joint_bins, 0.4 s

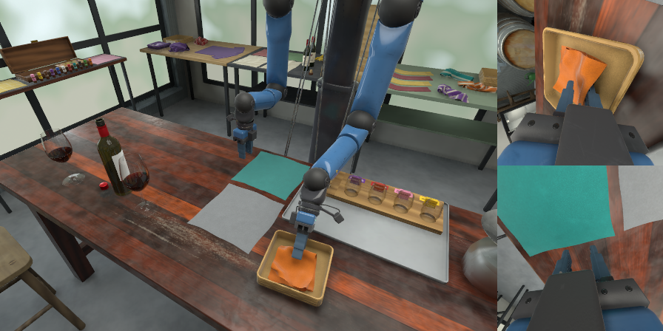R joints -9 -9 117 0 -108 -81, 368 -167 87, 0 0 -100, 100 0 0, 38. L joints -2 11 75 -15 -46 -67, 643 233 34, 65 16 -74, -72 -18 -67, 26. Torso joints 746. Base. Camera 1130 426 724, -64 -49 -59, -60 80 -1

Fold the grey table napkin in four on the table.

128 128 128 128 128 128 103 126 119 150 129 115 126 70 128 128 128 128
